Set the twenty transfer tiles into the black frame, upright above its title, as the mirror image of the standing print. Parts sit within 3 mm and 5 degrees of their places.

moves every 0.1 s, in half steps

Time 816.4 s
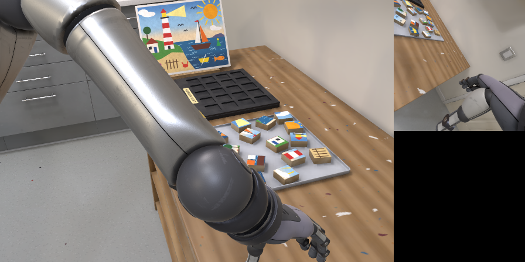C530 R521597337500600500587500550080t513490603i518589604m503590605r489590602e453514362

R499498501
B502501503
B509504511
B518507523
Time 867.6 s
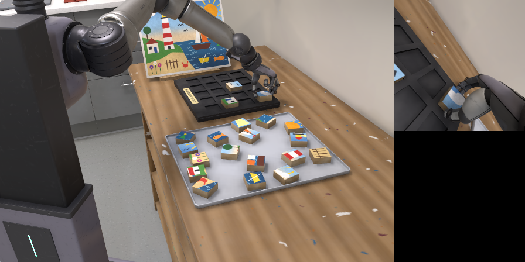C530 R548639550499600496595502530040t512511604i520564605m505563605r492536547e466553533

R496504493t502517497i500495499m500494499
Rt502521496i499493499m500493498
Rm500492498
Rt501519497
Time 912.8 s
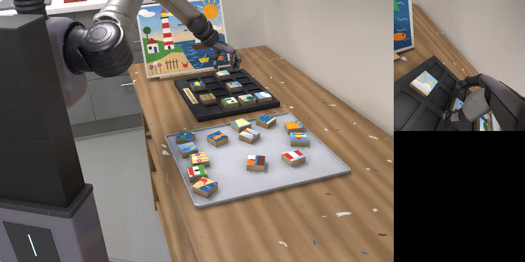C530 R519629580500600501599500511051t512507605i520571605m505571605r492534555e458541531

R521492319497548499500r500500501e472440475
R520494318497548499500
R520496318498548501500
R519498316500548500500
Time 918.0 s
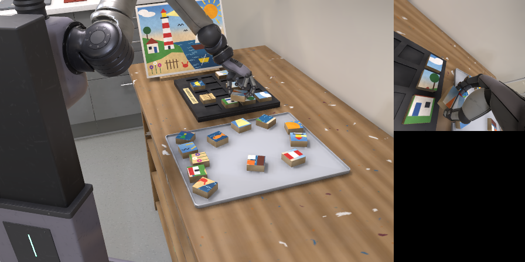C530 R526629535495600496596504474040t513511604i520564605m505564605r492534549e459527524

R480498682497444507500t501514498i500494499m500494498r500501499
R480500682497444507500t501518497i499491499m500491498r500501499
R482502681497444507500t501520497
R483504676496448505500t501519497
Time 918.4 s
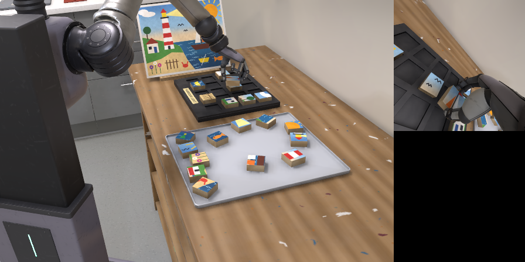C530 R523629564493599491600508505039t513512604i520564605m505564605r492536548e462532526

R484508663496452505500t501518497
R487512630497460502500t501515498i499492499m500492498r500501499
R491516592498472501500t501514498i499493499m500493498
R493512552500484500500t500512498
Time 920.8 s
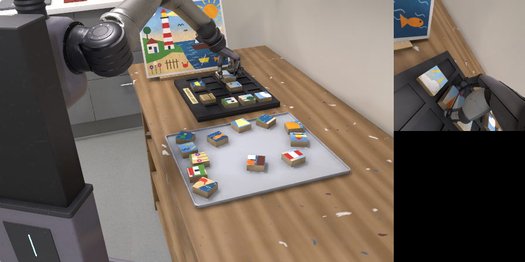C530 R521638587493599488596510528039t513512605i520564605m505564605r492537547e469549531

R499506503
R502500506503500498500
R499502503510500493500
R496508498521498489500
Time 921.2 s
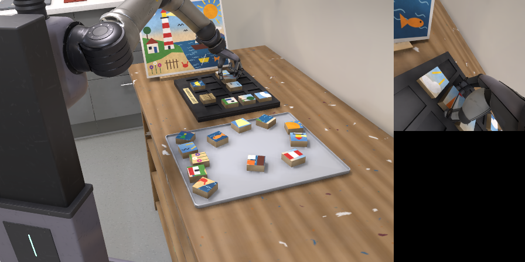C530 R522639587495599491596507528039t512512604i519563605m505564605r492537547e468550532

R496508493523498488500
hold
R498500497t502513498i500494499
hold
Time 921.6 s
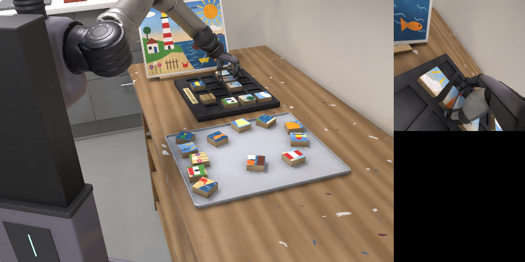C530 R521640587499600500596501529039t513511604i520563605m505564605r492537547e463549533

R499500498502500499500
hold
hold
R497498499
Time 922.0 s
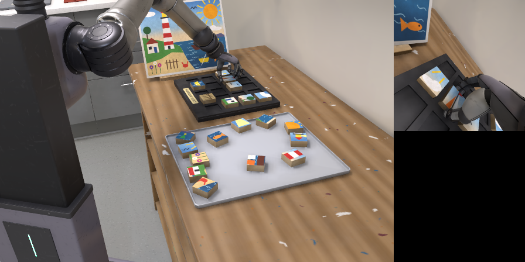C530 R521640587500600500596500529039t513511604i520563605m505563605r492537547e463549533

Rt501511499i500496500m500495499
R496498498t500504500i500499500m500498500
R493498497t500499500i500501500m500501500
R492494495t500498500i500502500m500502500
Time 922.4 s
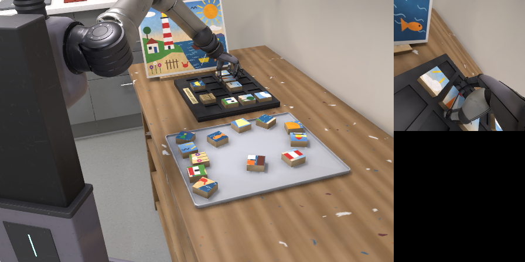C530 R521640587500600500596500529041t513510605i520564606m505564606r492537547e463549533

R495488496t500497500i500503500m500503500e504488495
R496474498t500496500i500504500m500504500
R497460495500502500500t500498500i500505500m500506500r500499504
R495450484500510500500m500504500r500497505
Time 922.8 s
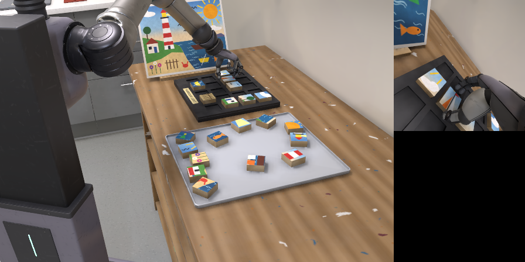C530 R521636586500600500596500529050t513507605i520570606m505570606r492536549e463546532

R492450465500522500500r500498506
R484456434500544500500r500499505
R476464401500566500500
R472476375500586500500r500500502
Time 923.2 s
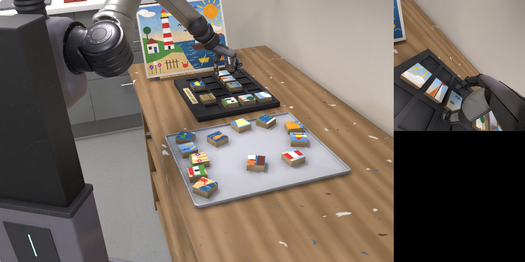C530 R519630578499600501600500509051t513507604i520571606m505571606r492534554e457539531

R469484360499596498500
R469492353497600499500r500500501e458476491
R467496350497602499500e472478490
R467498350498602501500
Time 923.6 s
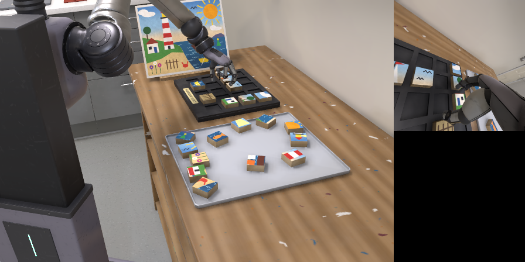C530 R514628552500600501587500451051t513507604i520571606m505571606r492534555e449534529

R466498348498602501500
R465498351500602500500
R465498351498602501500
R465498351498602501500
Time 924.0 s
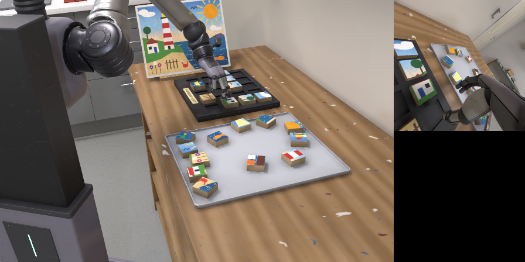C530 R509628528500600501547501412051t513507604i520571606m505571606r492534555e448530527

R467498350498602501500e542478480
R465500351498602501500e552478478
R465500351498602501500e562478474
R466500353498602501500e570480469
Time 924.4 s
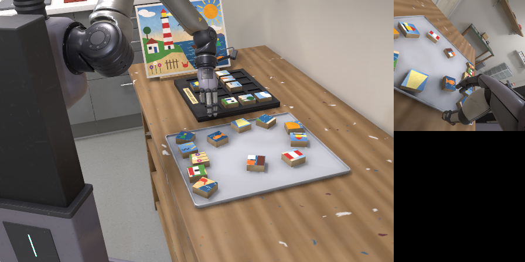C530 R504628504500600501491501400051t513507604i520571606m505571606r492534555e456527524

R466498353497602499500e579482463
R466498353497602499500
R465498354498600501500
R465502354500600500500
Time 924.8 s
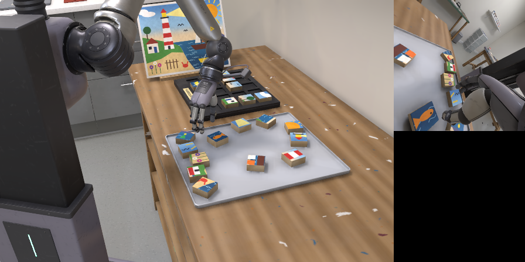C530 R499628480500600500439500421051t513507604i520571606m505571606r492534555e469524517

R465504354500600500500
R467510357500598500500
R468516366498590501500e610518405
R474522393498572501500
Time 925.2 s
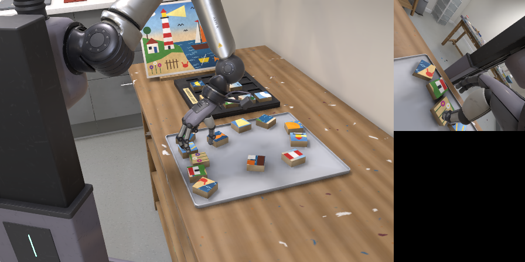C530 R494630458500600501407500464051t513507604i520571606m505571606r492534555e487525504

R479526423497552499500
R486520457497530499500
R492512481
hold
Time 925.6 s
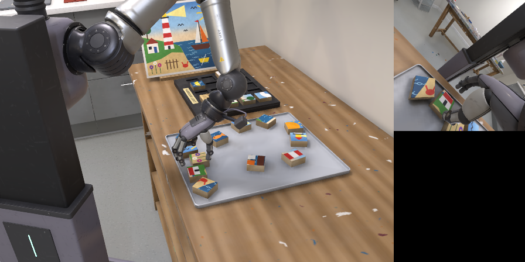C530 R492633450500600500402500481051t513507604i520571606m505571606r492534555e496528495

hold
hold
hold
hold
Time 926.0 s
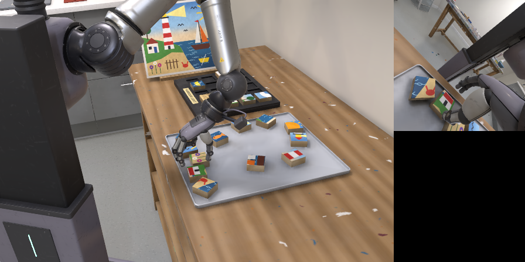C530 R492633450500600500402500481051t513507604i520571606m505571606r492534555e497528495

hold
R499500503
hold
hold
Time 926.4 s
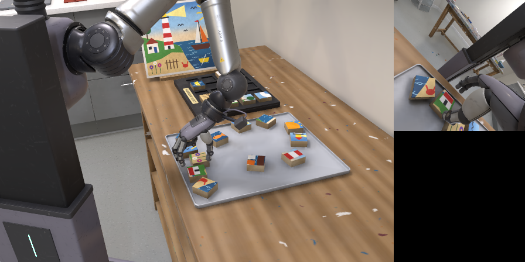C530 R492634450500600500402500481051t513507604i520571606m505571606r492534555e497528495

hold
R497516499500502500500
R497532499500504500500
R497542499
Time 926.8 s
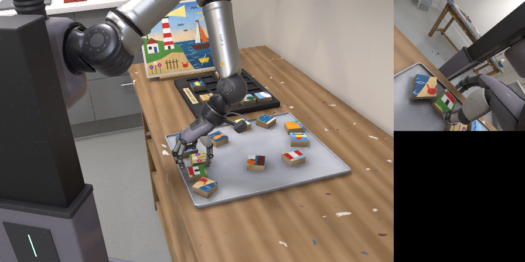C530 R492637450500600500402500482051t513507604i520571606m505571606r492534555e498530494

R497540499
R497530499
R498520501
R498510501
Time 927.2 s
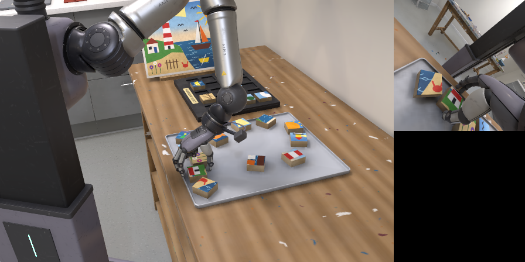C530 R492642450500600500402500483051t513507604i520571606m505571606r492534555e501534492

hold
hold
hold
R497500499t500504500i500496500m500495500
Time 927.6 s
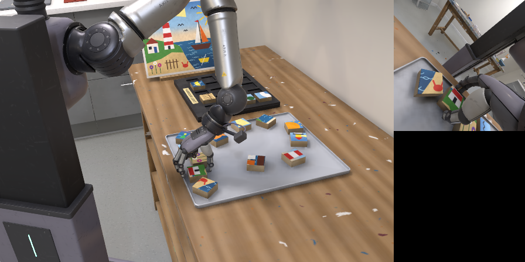C530 R492642450500600500402500483051t513507604i520571606m505571606r492534555e502534492

R497502499t500505500i500495500
Rt500505500m500494500
R498500501t500505500i500496500
R498496501t500506500i500496500m500496499
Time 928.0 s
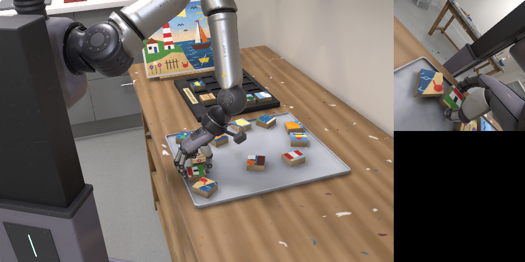C530 R492642450500600500402500483042t513512605i520566606m505566606r492534555e502535492

R498488501t501523495i499489498m500489496r500500498
R498472501t503537487i498482495m500482493
R499456503t503535488i498483496r500500497
R500444512502490499500t503531490m499483495e461458521
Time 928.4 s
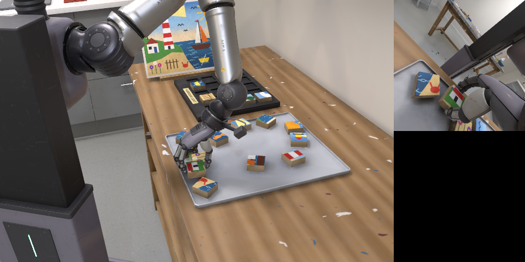C530 R492638450500600500402500482038t513514604i520565605m506565605r492534553e500532493

R502440525502478499500t502525494i499486498m499486497r500500498
R509446551502454499500t501519496i499490499m499490498r500500498
R516456576502434499500t501514498i500492499m500492498r500500498
R522470596503416498500t501510498i500494499m500494498r500500498
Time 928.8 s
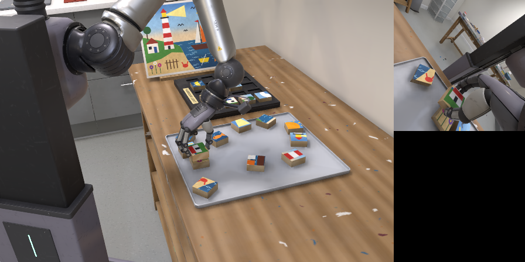C530 R494630459500600501409501458039t513513605i520565606m505565605r492534551e490525501

R521484606504406499500t500508499i500495499m500495499r500500498
R523492609504400499500t500507499i499497499m500496499r500501498e405488567
R524496611503398501500t500508499e408492557
R525498612504398499500t501514498i499494499m500494498
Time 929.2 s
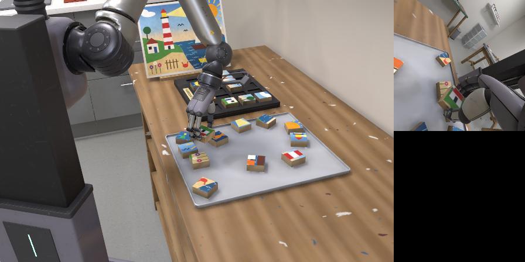C530 R498628476499600503446502416040t513512604i520565605m505565605r492535548e474522513

R524498613506400501500t501519497i499491499m500491498r500501499
R524500613504400502500t501522496i499489499m500489498
R524498613504400502500
R524498613504398502500t501520496i500490498
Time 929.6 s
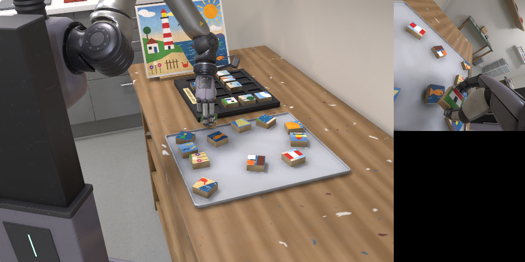C530 R502628495496600504499504400039t513513604i520564606m506564606r492536548e460523519

R525498615504398502500t501517497i500492499m499491498
R525498615502398503500t501514498i500494499m499493498r500501499
R524498613502400503500t501511498i499495499m500494498e467504507
R524498613501400504500t501510499m500495499
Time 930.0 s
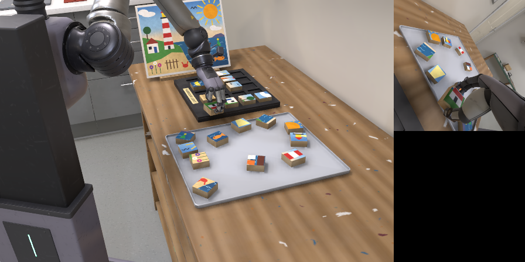C530 R506628513492600501553505415039t513512604i520564605m505564606r492537547e452524522

R525498615501400504500t500509499i499496500
R525498615501398504500t501513498i500495499m500494498
R524498613501398504500t501515498i500493499m500493498
R524500613501398504500
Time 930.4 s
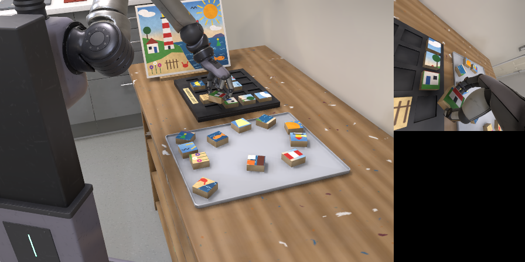C530 R510628532490599496590508458039t513512604i520564605m505564605r492537547e450524523

R524502613499400503500t501516497
R523506609499404503500
R522508603498410501500t501515498
R516512583498426501500
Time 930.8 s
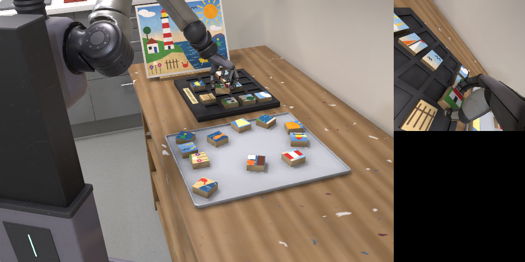C530 R515630549492599490599509510039t513512604i520564605m506564605r492537547e454526524

R511514557500448500500
R505512533500470500500
hold
Rt501514498i499494499
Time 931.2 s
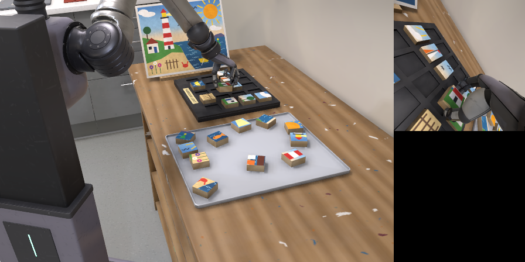C530 R516632555494599488596509527039t513512604i520564605m506564605r492537547e458528524

hold
Rt501513498
hold
Rt501514498
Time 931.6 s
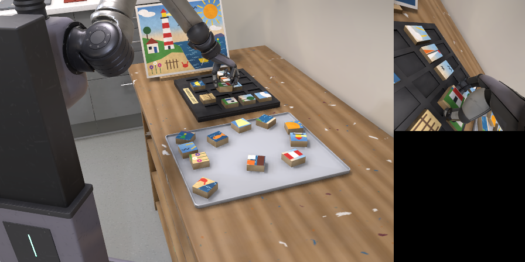C530 R516632555494599488596509527039t513512604i520564605m505564605r492537547e458528524

hold
R498498497
hold
R498498497
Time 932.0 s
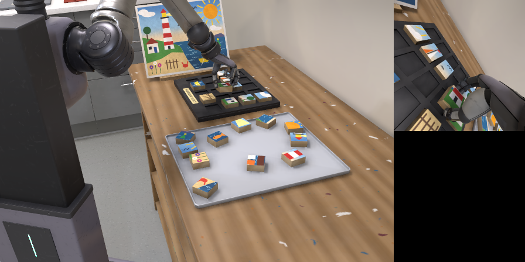C530 R516632554494599488596509527039t513512604i520564605m505564605r492537547e458528524

hold
hold
R496516498500498500500
R494532499
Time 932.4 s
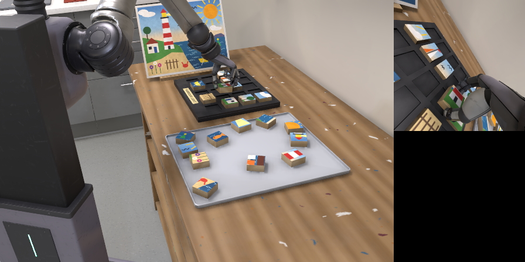C530 R516633554494599488596509528039t513512604i520564605m505564605r492537547e458528525

R496538498
R497532499
R498520501
R499510503
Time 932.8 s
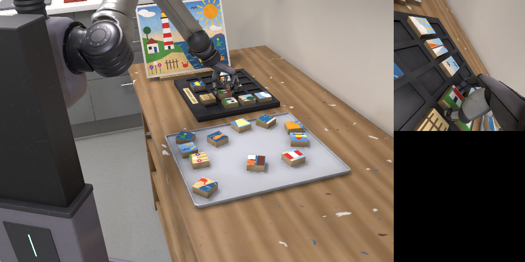C530 R516638554494599488596510528039t513512604i520564605m505564605r492537547e457533528

R501504504502500499500
R501502504505500497500
R499506498515500490500
R496508493523500488500
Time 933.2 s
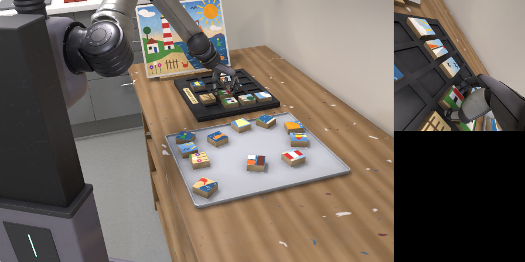C530 R516639555496600492596506528039t513512604i520564605m505564605r492537547e455535529

R494506494521498489500
hold
Rt500515497
hold
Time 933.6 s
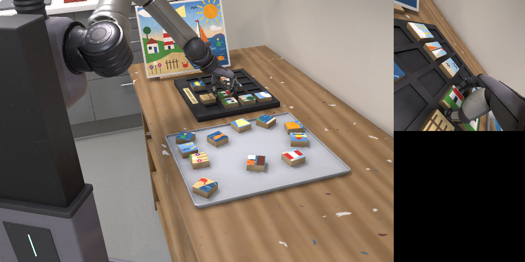C530 R516640555500600500596500529039t513512604i520564605m505564605r492537547e448539532

hold
R499498498t501516497i500493499m499492498
Rt500508499i500496499m500496499
R497498495t500500501i499500500m501500500
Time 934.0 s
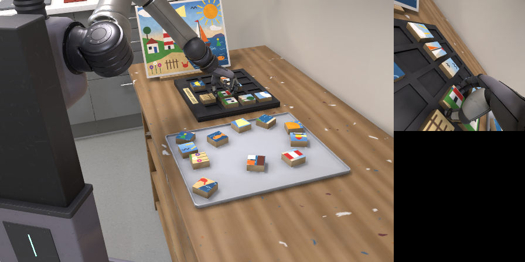C530 R516640555500600500596500529039t513512604i520564605m505564605r492537547e448539532

R497496495t500499500i500502500m500502500
R495492496t500498500i500503500m500503500
R496482498t500498500i500503500m500503500
R497466499t500498500
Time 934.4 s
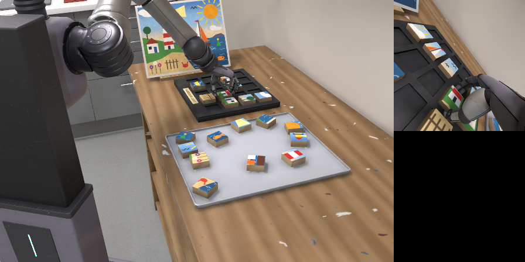C530 R515638554500600500596500529045t513510605i520568605m506568605r492537547e448538531

R501456490
R506450477m500501500r500500501
R521454448500498500500t500501500r500499504
R537460414500496500500t500501500e524464475
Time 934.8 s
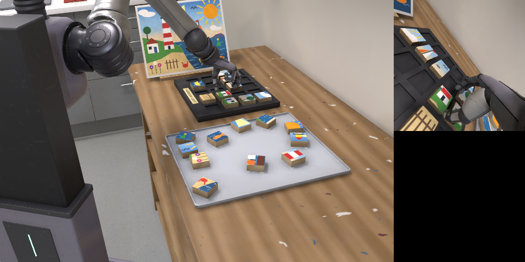C530 R517631550500600500595500530047t513509605i520568605m506569605r492536549e449531528

R550472382500494500500r500499504
R555484361500494500500r500499504
R560490354500494500500r500499504
R561496348500494500500r500499503
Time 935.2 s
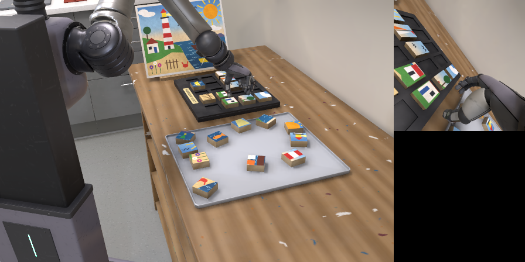C530 R526628531500600500594500533046t513510605i520568605m506569605r492535553e456528525

R563498347500494500500r500499502
R563498347500494500500e606508465
R563498347500492500500e611512454
R563498347
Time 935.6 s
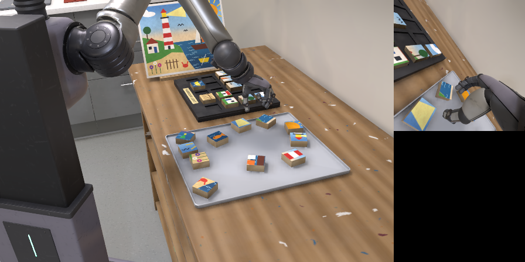C530 R538628504500600500593500537046t513510605i520568605m506569605r492534555e473529519

R563500347500494500500
R563502347499494498500
R561508348499492498500
R558512355
